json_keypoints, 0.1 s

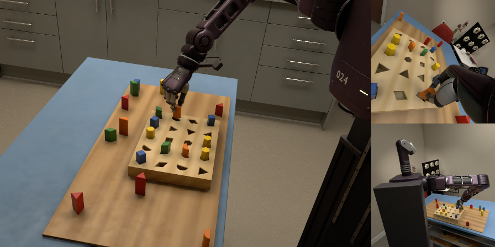R 339 -375 85, 0 0 -100, 87 50 0, 3, tips 13 28 104, 13 48 105, 5 38 53, -9 35 48, -18 34 43. Base. Camera 676 475 675, -33 -75 -58, -93 35 8
{"arm": {"points": [339.0, -375.1, 204.7, 328.7, -380.7, 84.8, 348.7, -369.2, 84.7], "thumb": [12.7, 27.6, 104.1], "index": [13.3, 48.4, 105.4], "middle": [5.3, 38.1, 52.8], "ring": [-8.8, 35.5, 47.5], "little": [-18.1, 34.5, 42.9]}, "base": [0.0, 0.0, 0.000]}

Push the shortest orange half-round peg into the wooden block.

{"arm": {"points": [338.0, -374.9, 204.2, 329.1, -379.7, 84.2, 346.3, -369.5, 84.2], "thumb": [13.4, 38.2, 100.7], "index": [15.3, 36.4, 101.1], "middle": [5.3, 38.1, 52.7], "ring": [-9.0, 35.6, 47.3], "little": [-17.7, 34.4, 42.9]}}
